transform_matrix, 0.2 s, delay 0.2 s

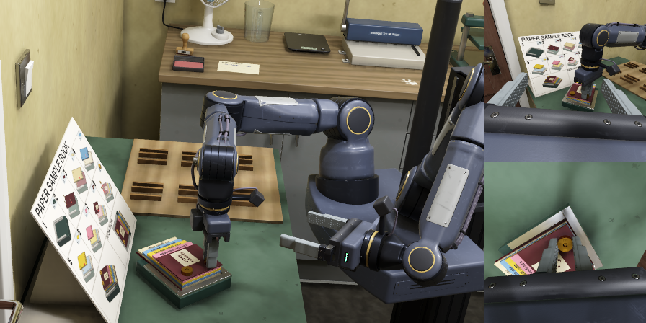R 497 107 75, 0 0 -100, 7 100 0, 21. L 405 326 270, 69 -72 -7, -72 -68 -9, 110. Base. Camera 920 1366 966, -32 -84 -44, -95 31 9
right matrix: -0.998 0.069 0.002 0.497 0.069 0.998 0.000 0.107 -0.002 0.000 -1.000 0.075; gripper: 0.021
left matrix: -0.020 -0.723 0.690 0.405 -0.116 -0.684 -0.720 0.326 0.993 -0.094 -0.070 0.270; gripper: 0.110
base: 0.000 0.000 0.000

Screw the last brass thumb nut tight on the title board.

right matrix: -0.558 0.830 0.000 0.496 0.830 0.558 -0.006 0.108 -0.005 -0.003 -1.000 0.075; gripper: 0.010
left matrix: -0.021 -0.723 0.690 0.405 -0.116 -0.684 -0.720 0.327 0.993 -0.095 -0.070 0.270
